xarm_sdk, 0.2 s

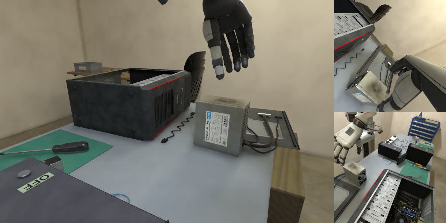R 531 451 244, 0 -26 -97, 100 0 0, 122, tips 21 -5 177, 30 138 178, 5 139 178, -18 139 173, -39 139 150. Camera -50 318 314, 82 46 -33, 49 -87 -1
arm.set_servo_cartesian([531.5, 451.4, 244.0, 179.8, 14.8, 90.2])
arm.set_gripper_position(761)
arm.move_thumb(21.2, -5.0, 176.9)
arm.move_index(29.7, 138.1, 178.3)
arm.move_middle(5.4, 138.5, 178.1)
arm.move_ring(-17.6, 139.2, 173.1)
arm.move_little(-39.4, 138.9, 150.1)

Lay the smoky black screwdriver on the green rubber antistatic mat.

finish()
